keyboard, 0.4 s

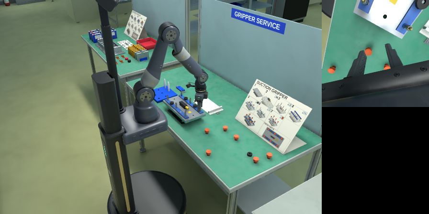R 196 981 1506, 0 100 1, 30 0 95, 44. Base. Camera 1140, -3 54 84, 100 5 0

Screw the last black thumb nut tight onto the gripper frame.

> d62 f17 s68 q18
